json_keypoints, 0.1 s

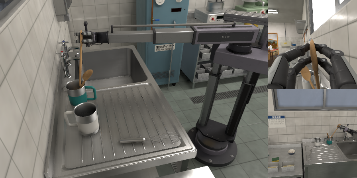R 787 -699 350, 81 47 36, 51 -86 -4, 0, tips 18 -10 144, 18 4 143, -18 8 144, -18 -7 144. Camera 1510 76 736, -69 -44 -57, -53 85 -1
{"arm": {"points": [690.3, -755.0, 306.8, 782.1, -690.4, 350.4, 792.4, -707.5, 349.7], "thumb": [18.5, -9.9, 143.9], "index": [18.4, 4.0, 143.3], "middle": [-18.4, 7.9, 144.2], "ring": [-18.4, -6.8, 144.0]}}

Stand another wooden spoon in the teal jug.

{"arm": {"points": [705.3, -782.8, 307.6, 796.9, -718.9, 352.6, 807.7, -735.4, 349.5], "thumb": [18.4, 13.9, 130.0], "index": [18.4, -30.0, 116.3], "middle": [-18.4, -30.2, 115.2], "ring": [-18.4, 30.1, 117.0]}}
